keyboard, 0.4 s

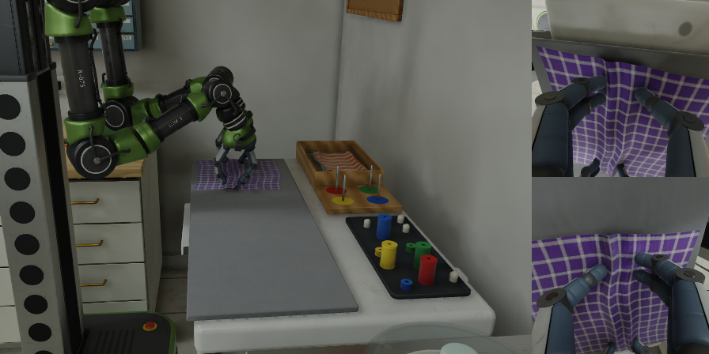R -78 481 1330, -13 99 -1, -98 -13 -12, 33, tips 0 -25 145, 12 25 147, -12 25 147. L -90 480 1511, -13 99 -1, 98 13 11, 34, tips 0 26 146, 12 -25 146, -12 -25 146. Base. Camera 513, 1 34 94, 100 -2 0

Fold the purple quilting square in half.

R> d2 r8 l2 thumb 0 -1 0 middle 0 1 0 L> d2 r8 q1 l2 z3 thumb 0 4 0 index 0 -2 -1 middle 0 -3 0
